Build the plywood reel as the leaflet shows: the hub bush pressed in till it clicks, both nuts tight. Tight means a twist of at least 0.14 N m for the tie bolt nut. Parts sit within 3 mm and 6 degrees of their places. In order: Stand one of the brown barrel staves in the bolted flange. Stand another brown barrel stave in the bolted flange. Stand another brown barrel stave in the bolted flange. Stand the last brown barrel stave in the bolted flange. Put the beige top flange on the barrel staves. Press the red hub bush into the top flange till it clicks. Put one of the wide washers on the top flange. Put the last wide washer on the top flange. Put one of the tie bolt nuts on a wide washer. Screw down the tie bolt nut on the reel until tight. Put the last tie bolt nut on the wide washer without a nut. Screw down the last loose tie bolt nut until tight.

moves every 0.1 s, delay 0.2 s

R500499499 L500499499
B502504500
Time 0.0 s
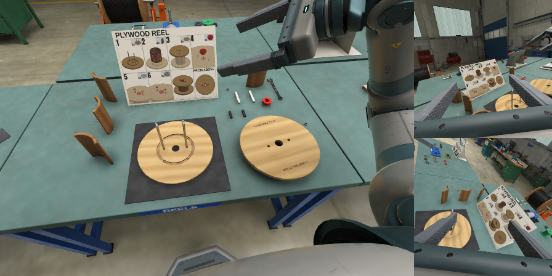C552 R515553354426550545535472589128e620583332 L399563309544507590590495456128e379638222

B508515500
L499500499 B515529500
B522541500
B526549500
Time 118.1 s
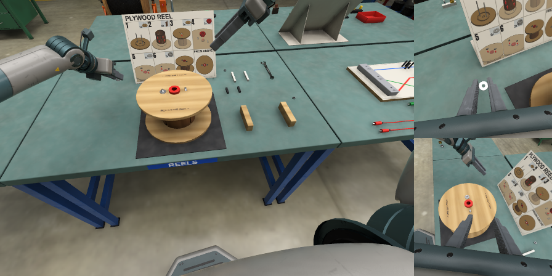C552 R509571398437575518527500596052e618522333 L414614421512574566598501482022e370559298

L569465472500524500500
L570467471500524500500
L571470471500524500500e510488509
L572472470500523499500e513488512
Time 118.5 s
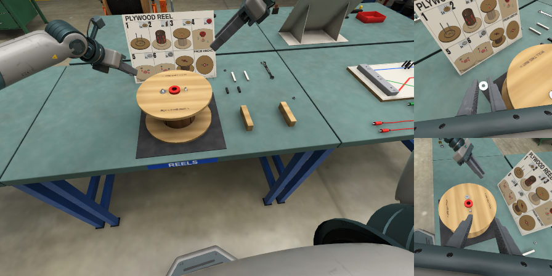C552 R509571398437575518527500596052e618521333 L435604412527574561591501459022e371555298

L573476469499523499500
L574482468499523499500
L573488468500523500500
L572499469500523500500
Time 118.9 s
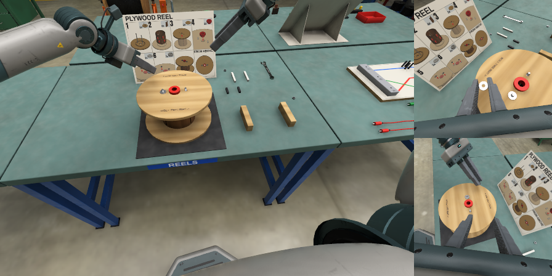C552 R509571398437575518527500596052e618522333 L457596403541574553579500438022e375551302

L568510470500523500500
L556520474500520499500
L542525480500517499500
L524520487
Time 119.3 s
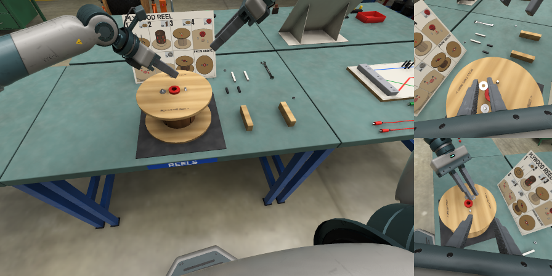C552 R509571398437575518527500596052e618521333 L478598394552575541561501421022e381554307

L512511493
L504504496500502500500
hold
hold
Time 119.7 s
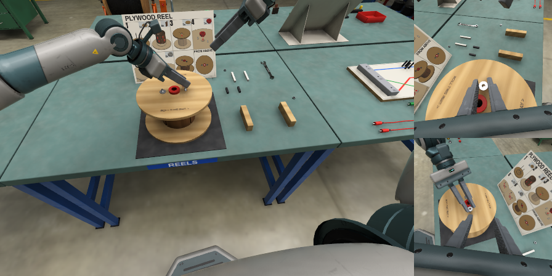C552 R509571398437575518527500596052e618521333 L484603391556574536554500416022e384558308

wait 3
L498499499
hold
hold
L498499498
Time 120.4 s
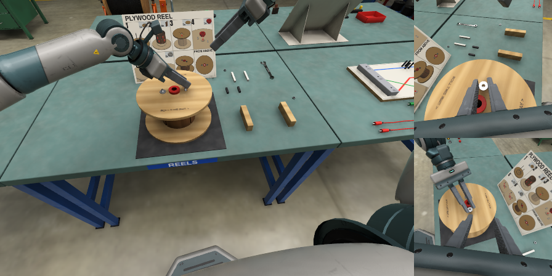C552 R509571398437575518527500596052e618521333 L484603392556574536554500416022e384558308

hold
hold
hold
L500501499
L500504499500501500500
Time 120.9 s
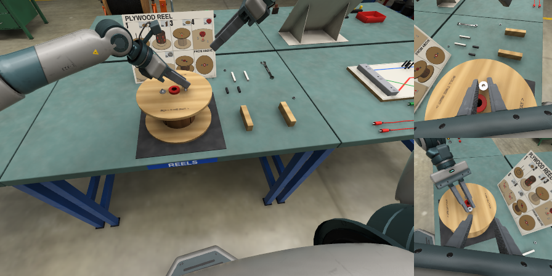C552 R509571398437575518527500596052e618521333 L484603391556574536554500416022e384558308

L500505499
L500505499
L499504499
L499504498
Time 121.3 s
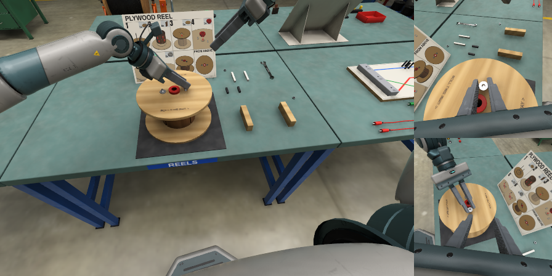C552 R509571398437575518527500596052e618521333 L484605392557574535553500415022e384559308

L499505498
L499505498
L499506499
L499506499
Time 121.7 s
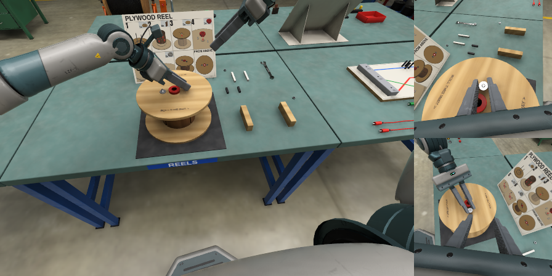C552 R509571398437575518527500596052e618521333 L484606391557574535553500415022e384560308

hold
hold
hold
hold
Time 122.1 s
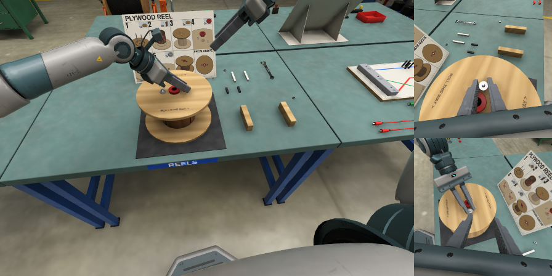C552 R509571398437575518527500596052e618521333 L484608392557574535553500415022e384561308

L500499498501500500515
L500499499501500500507
hold
hold
L497493497
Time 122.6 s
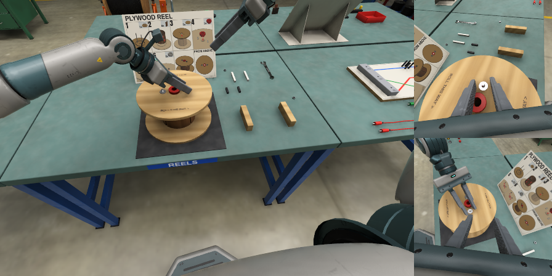C552 R509571398437575518527500596052e618521333 L484608392557574536553501415029e384561308

L493482494
L486470491
L480460488e485479491
Re497499502 L470456486e479476486
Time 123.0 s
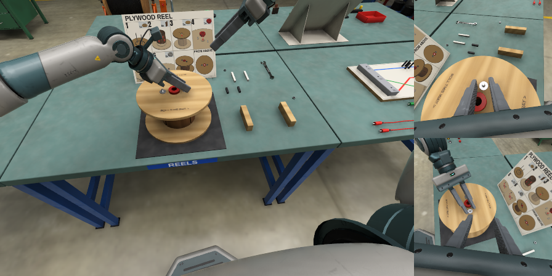C552 R509571398437575518527500596052e618521333 L482605391557574536553501415029e382559307

L459454485
L450455483
L444455483
L442456482
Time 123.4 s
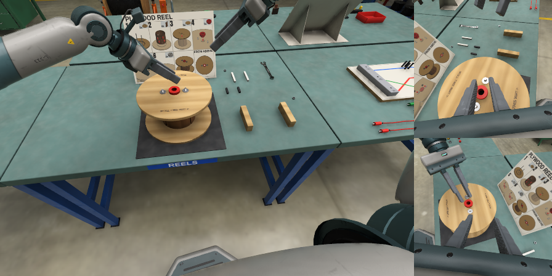C552 R509571398437575518527500596052e618521333 L472592387556574536553501415029e374552302

L442456483
L447460484
L455466486499500500500
L467475489
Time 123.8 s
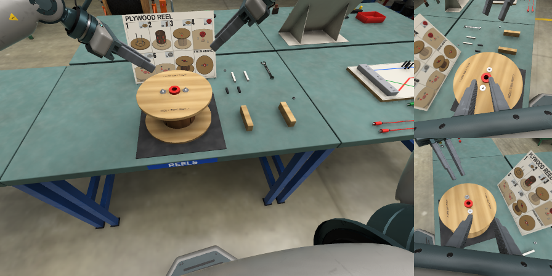C552 R509571398437575518527500596052e618521333 L454578382557574536553501415029e365547292

L480485493
hold
hold
hold
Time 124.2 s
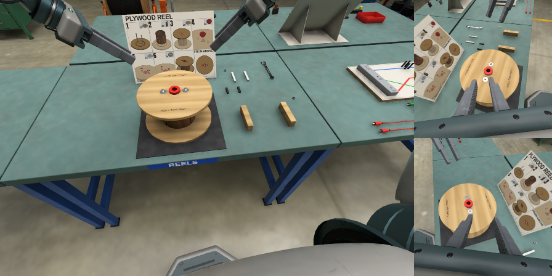C552 R509571398437575518527500596052e618521333 L446572380557574536553500415029e361545288

hold
B502502500
B508506500
B516513500
B525520500
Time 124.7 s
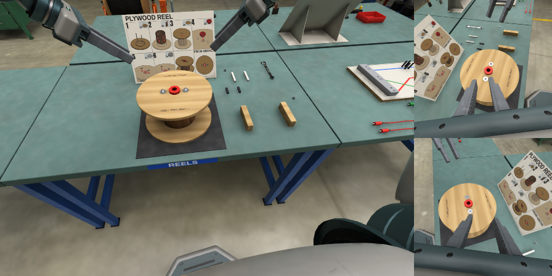C552 R509571398437575518527500596052e617521334 L446572380556574536553500415029e360544289

L496502501500500499500 B534526500
B541531500
B546536501
B549539501
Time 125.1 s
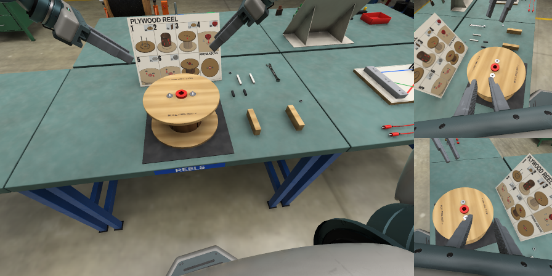C552 R508571399437575518527500596052e615521336 L445572380556574536553500415029e358545290

B552541500
B553541500
B552541500
B549539501
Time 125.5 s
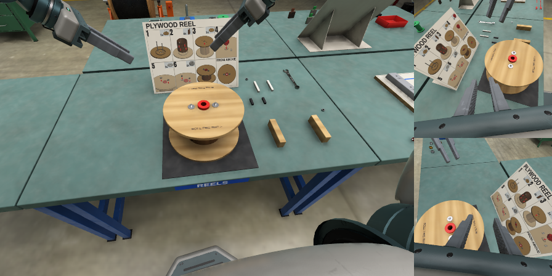C552 R509571398437575518527500596052e616521335 L446572380557574536553500415029e358545290

B546535500
B540531500
B533526500
B525520501
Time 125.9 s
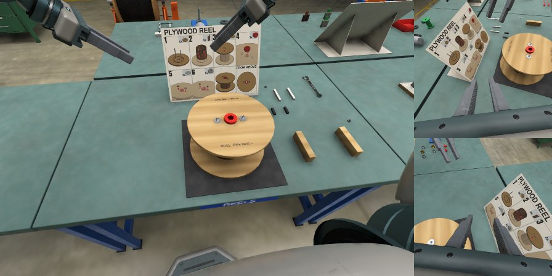C552 R509571398437576518527500596052e618521334 L446572380557574536553500415029e360545289

B517512501
B508506500
hold
hold
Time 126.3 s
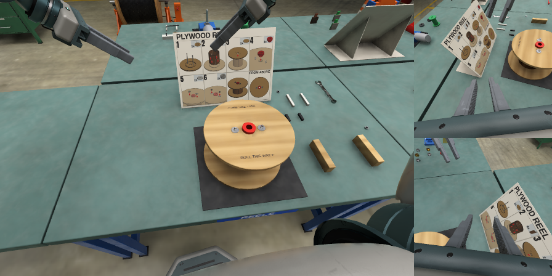C552 R509571397437576518527500596052e620521332 L446572379557574536553500415029e362544287

hold
hold
hold
L499500500
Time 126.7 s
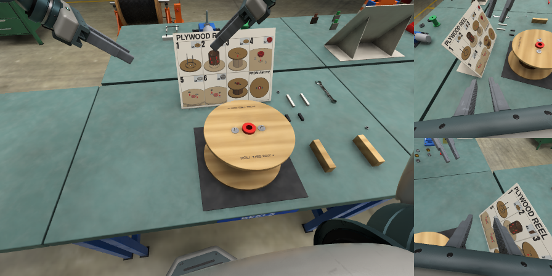C552 R509571398437575518527500596052e618521333 L446572380557574536553500415029e360545288

hold
hold
hold
hold
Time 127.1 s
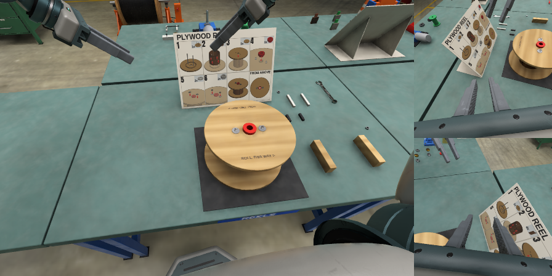C552 R509571398437575518527500596052e619521333 L446572380557574536553500415029e361545288

hold
R511504497
R525509495
R544516492
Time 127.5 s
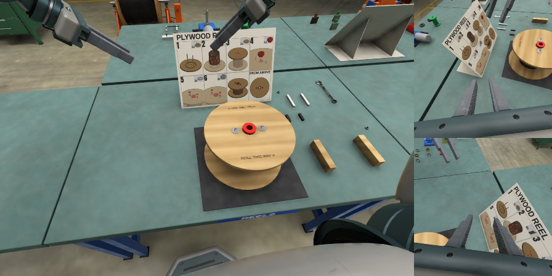C552 R509571398437575518527500596052e619521333 L446572380557574536553500415029e361545288

R558521491
R566524490
R570527489e541525468
R571527489
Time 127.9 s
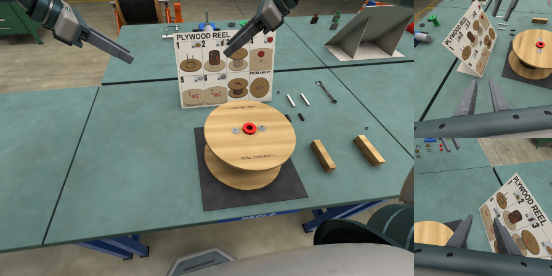C552 R524577396436575518527500596052e630528326 L446572380557574536553500415029e361545288

R571528488500499499495
R571528488502496495500
R572529488503493491500
R573529488504490487500
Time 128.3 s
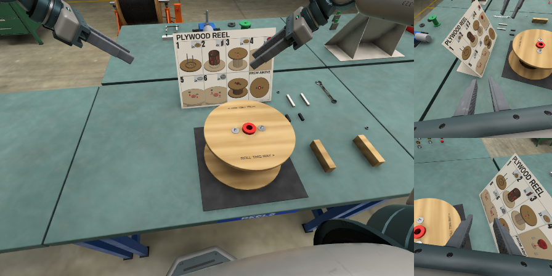C552 R546586393437576518526499596047e642536314 L446572380557574536553500415029e361545288

R573530488504489485496
R574530488505488485500
R574529488504487485500e514510479
R574529488504487485500e512508481
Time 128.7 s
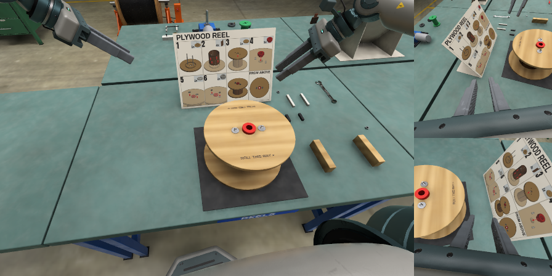C552 R569595390446583515515492599043e649541306 L446572380557574536553500415029e361545288

R574529488503487485495e510508484
R574529488503486485500e509508484
R574529487503486485500e508507486
R574529487502486485500e508509486
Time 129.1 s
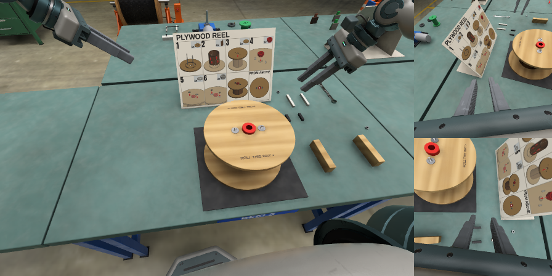C552 R592605386457589512499486599038e653545299 L446572380557574536553500415029e360545288

R574528487502486485500e506507488
R574528488501486486500
R574528488501486486496
R574528488500486486500
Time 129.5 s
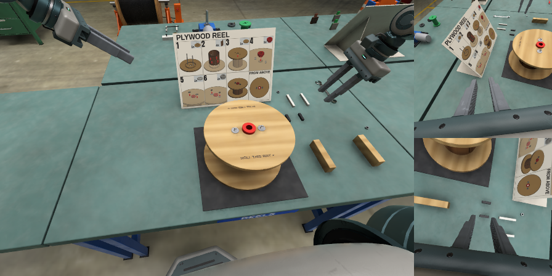C552 R615614383469595508482485597038e656547294 L446572380557574536553500415029e360545288

R574528488500486486500
R575527488500485486500
R575527488499485486500
R574527487499485486500
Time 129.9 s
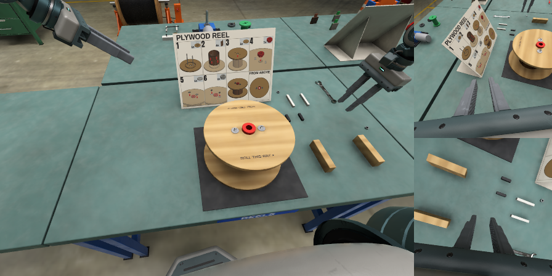C552 R637623379481598505466489593034e657549291 L446572380557574536553500415029e360545288

R572526488498486486500
R564523489498487488500
R552518492498489490500
R534511495499493493500
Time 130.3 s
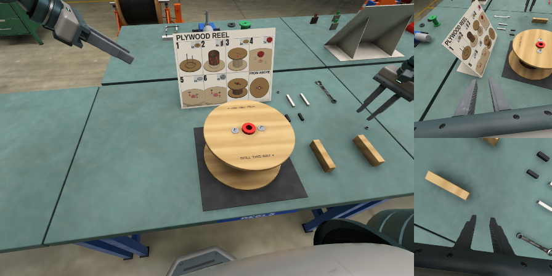C552 R660632376494600501451496587034e657551291 L446572380557574536553500415029e360545288

R518505497
hold
hold
hold
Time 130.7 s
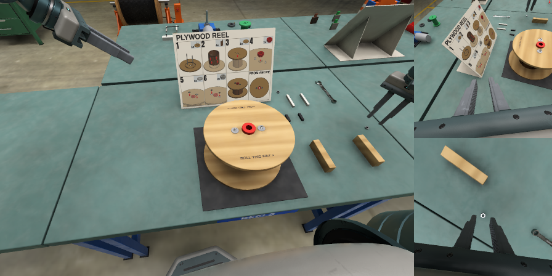C552 R669635375500600500445500584034e656551292 L446572380557574536553500415029e360545288

hold
hold
hold
R498498498
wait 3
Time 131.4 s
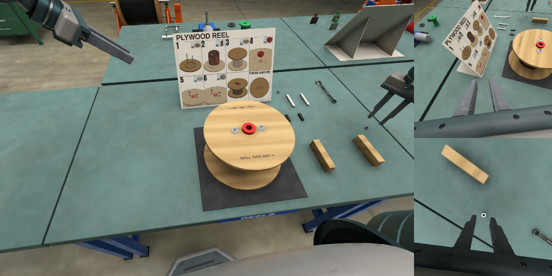C552 R668635375500600500445500584034e657551291 L446572380557574536553500415029e360545288

R499498499
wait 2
R499508499500498500500
R499518500500496500492
R499526500500494500500
R499528501501494500500
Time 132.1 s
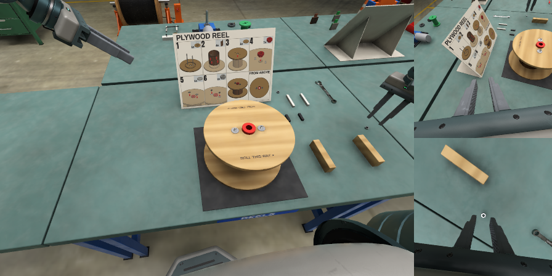C552 R668637375500600500444500583026e656552292 L446572380557574536553500415029e360545288

R499525500e495500511 Le503501502
R499520499
R499513499
hold
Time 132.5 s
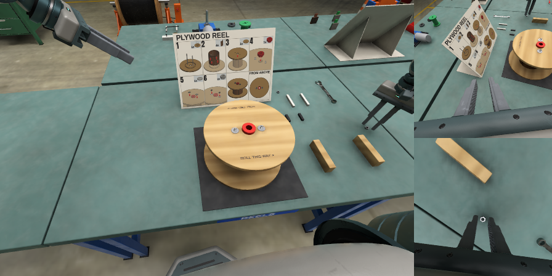C552 R668646375500600500440500580026e655552294 L446572380557574536553500415029e360545288

hold
hold
hold
R500498498500500500474
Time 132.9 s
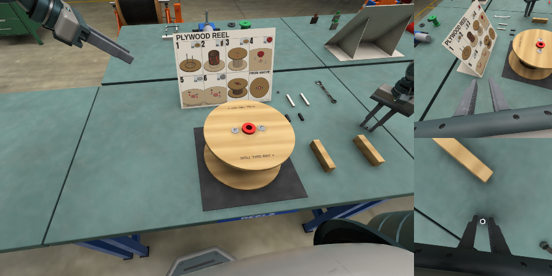C552 R668647375500600500440500580026e655552295 L446572380557574536553500415029e360545288

hold
hold
hold
R499494499
R499487499
